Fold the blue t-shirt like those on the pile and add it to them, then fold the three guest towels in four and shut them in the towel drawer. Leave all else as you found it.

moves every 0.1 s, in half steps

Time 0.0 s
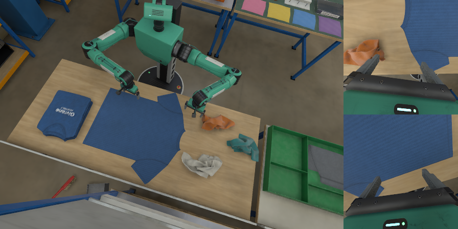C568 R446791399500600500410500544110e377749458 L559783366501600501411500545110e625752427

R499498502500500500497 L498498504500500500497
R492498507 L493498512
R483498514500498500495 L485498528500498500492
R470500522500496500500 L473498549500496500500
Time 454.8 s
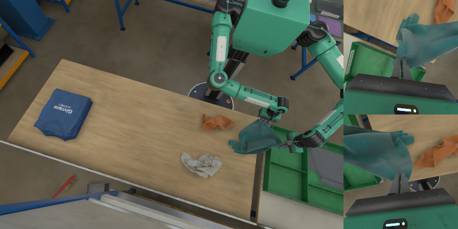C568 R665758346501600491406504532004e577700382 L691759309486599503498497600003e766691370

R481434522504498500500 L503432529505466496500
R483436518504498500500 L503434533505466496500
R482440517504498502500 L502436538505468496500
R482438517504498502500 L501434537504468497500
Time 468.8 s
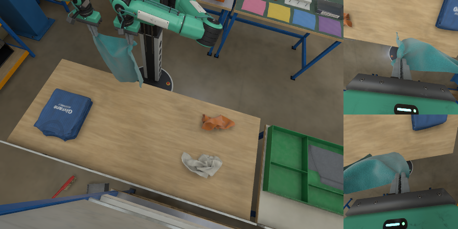C568 R412681425500600501403500525004e329645458 L460681413500600500403500525003e550641403

hold
R502508508 L502508508
R501520514 L504520514
R503532520 L507532517
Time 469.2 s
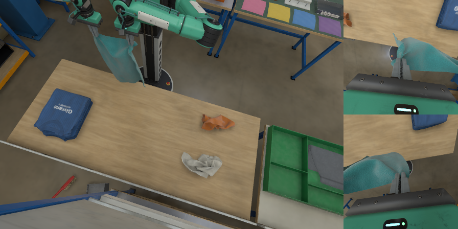C568 R412682425500600501403500525004e328646458 L460682414500600500403500525003e551642402

R506538523 L507538520
R505544528 L508544523
R505550528 L509550525
R504550530 L509552525
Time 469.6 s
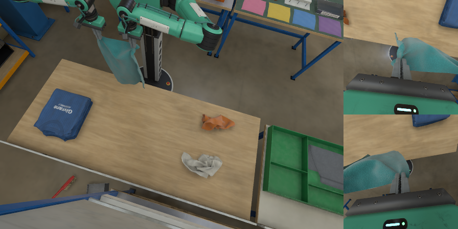C568 R413691430500600501403500525004e327651458 L461691418500600500403500525003e552646402

R504550530 L509550525
R504550530 L509548525
R504550530 L508550527
R505550528 L508550527
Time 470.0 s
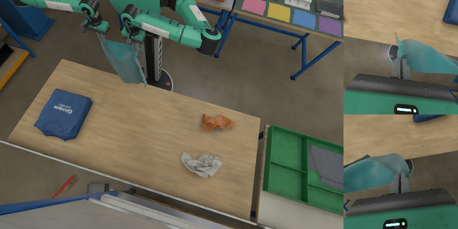C568 R414704437500600500403500525004e325657458 L463704424500600500403500525003e553652401

R505550528 L509550525e504520497
R505546528 L510548524e498520499
R505542525 L508542523
R505534521 L506534519
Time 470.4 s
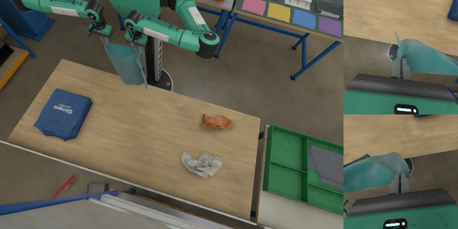C568 R415714442500600500403500525004e325663458 L465714429500600500403500526003e553657400

R503524515 L504524514
R501512510 L502512508
hold
hold
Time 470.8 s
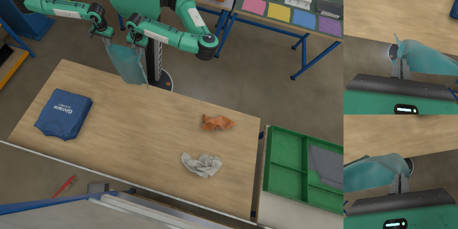C568 R415718444500600500403500525004e325665458 L466718431500600500403500526003e553659400

hold
hold
hold
R502498501 L502500501
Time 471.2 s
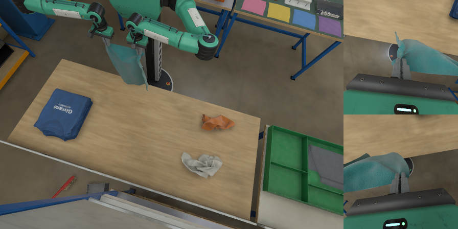C568 R415718444500600500403500525004e325665458 L466718431500600500403500526003e553659400

hold
hold
hold
hold
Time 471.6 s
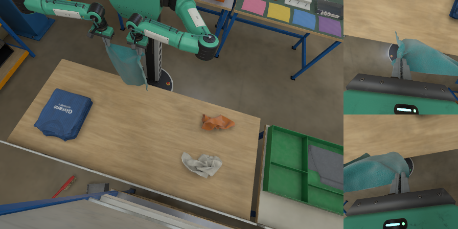C568 R415718444500600501403500525004e325665458 L466719431500600500403500526003e553659400

hold
hold
hold
hold
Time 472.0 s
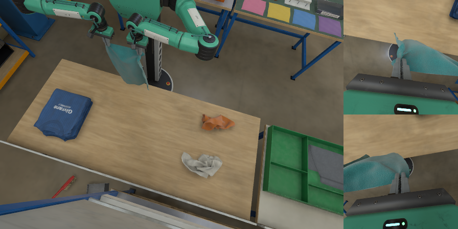C568 R415718444500600500403500525004e325665458 L466719431500600500403500526003e553659400

hold
R496494486497500501500e502490501 L496492486497498501500
R491488466495500502500 L491486466496498500500
R487484445493500501500 L487482445495500502500
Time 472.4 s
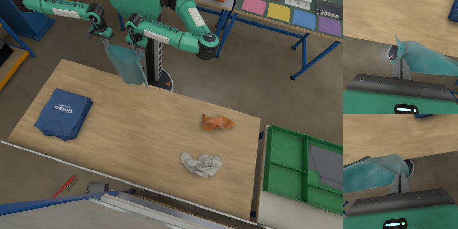C568 R415717441500600499403500525004e325664458 L465718428500600499403500525003e553658400

R481480430492500502500 L483480431492500502500
R478478420492500502500 L479478421490498501500
R477480412490500501500 L476478414489500503500
R476482410489500503500 L475480411489500503500e492492498
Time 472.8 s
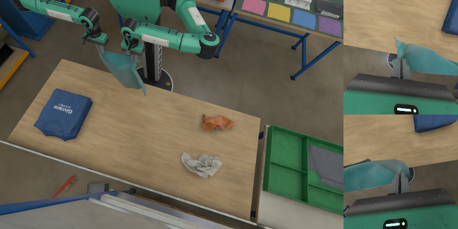C568 R410713423498600493403500525004e325662458 L460713409498600493403500525003e553657400

R476482410489500503500 L476482410489500503500e488488498
R478484411489500503500e510488490 L476484410489500503500
R478488411489500503500 L475486411489498503500
R476490410489500503500 L476490410489498503500
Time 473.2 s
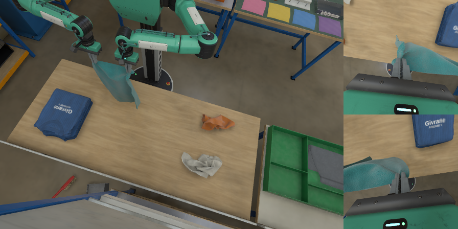C568 R405710402496599486403500525004e327660456 L455711389496599486403500525003e550656399

R476494410487500502500 L476492410489500503500
R474496409487500502500 L475494411487500502500e473498492
R474498409486498504500 L476496410487500502500e466500491
R476500410486498504500 L476500410486500504500e466506491
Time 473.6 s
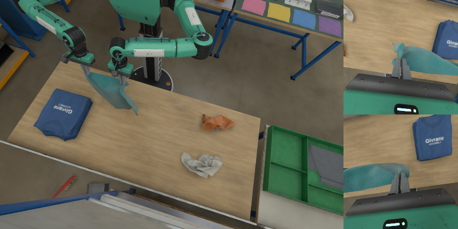C568 R399710382494597478403500525004e331661452 L450710368495598478403500525003e544656398

R478504411489500503500 L476502410488498505500e462508491
R478506411489500503500 L476504410488498505500e462510491
R476506410486500504500 L476506410487500502500e459512492
R476508410486500504500 L473508411487500502500e450514491
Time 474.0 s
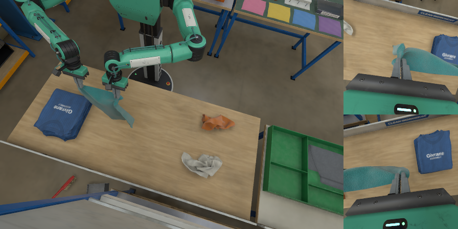C568 R394711361492595471403500525004e337662447 L445711348492595471403500525003e537657396

R478512411486500504500 L472510412486500504500e452518492
R478512415487500502500 L477510417486500504500e454518493
R481512426489500503500 L481512426489500503500e453518495
R486510442490500501500 L483512443492500502500e456518497
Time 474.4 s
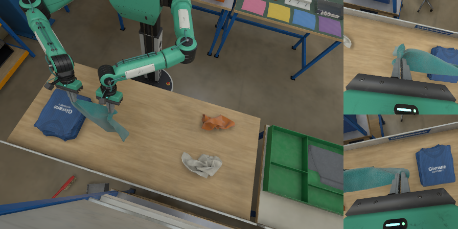C568 R389714342490593464403500525004e345664441 L440714329490593464403500525003e527660394

R491508461493500501500 L487508461493498501500e464516499
R499514490 L496514491497498501500e482514499
R505526516500500500500 L502526517e498516499
R509538534503500499500 L509536534503500499500e507516499
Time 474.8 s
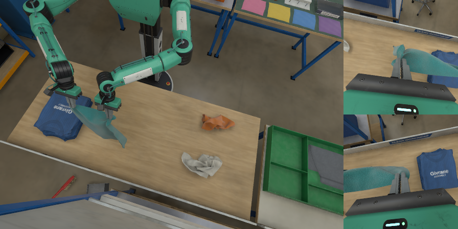C568 R388718338490592462403500525004e347667440 L438719325490592461403500525003e525663394

R513546543505500498500 L511546542507500499500
R513558548507500499500e489524508 L513556548508500498500
R514562551508500498500 L514562551508500498500
R514562553508500498500 L514564553508500498500
